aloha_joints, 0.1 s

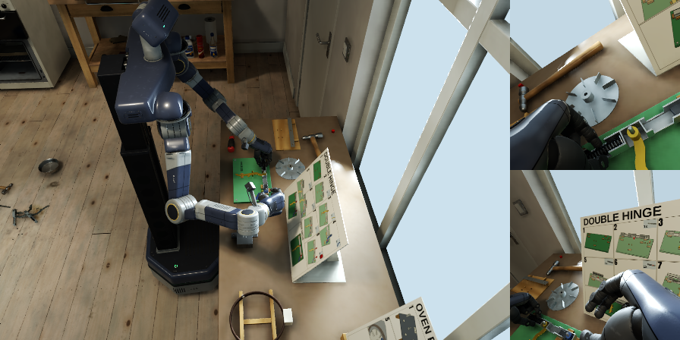R joints 89 39 -46 83 93 -101 -7, 386 -373 1040, -7 82 -57, 100 9 0, 22, tips 15 28 125, 24 65 125, 6 65 125, -10 40 66, -21 39 59. L joints 10 32 -79 95 0 -80 71, 420 -75 880, -1 -13 -99, -100 6 0, 2, tips 16 -35 124, 16 -59 125, 6 -45 63, -10 -42 56, -22 -41 51. Torso joints 651. Base. Camera 218 -1193 2077, 10 67 -74, 99 -14 0
[0.181, 0.558, -1.370, 1.652, -0.003, -1.397, 1.247, 0.02, 0.016, -0.035, 0.124, 0.016, -0.059, 0.125, 0.006, -0.045, 0.063, -0.010, -0.042, 0.056, -0.022, -0.041, 0.051, 1.554, 0.680, -0.797, 1.443, 1.631, -1.763, -0.115, 0.23, 0.015, 0.028, 0.125, 0.024, 0.065, 0.125, 0.006, 0.065, 0.125, -0.010, 0.040, 0.066, -0.021, 0.039, 0.059, 0.651, 0.000, 0.000, 0.000]

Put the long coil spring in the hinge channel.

[0.181, 0.558, -1.370, 1.652, -0.003, -1.397, 1.247, 0.04, 0.015, -0.033, 0.124, 0.016, -0.062, 0.125, 0.006, -0.045, 0.063, -0.010, -0.042, 0.056, -0.021, -0.040, 0.052, 1.554, 0.680, -0.797, 1.443, 1.631, -1.763, -0.115, 0.23, 0.015, 0.028, 0.124, 0.024, 0.065, 0.126, 0.006, 0.065, 0.125, -0.010, 0.040, 0.066, -0.021, 0.039, 0.059, 0.652, 0.000, 0.000, 0.000]
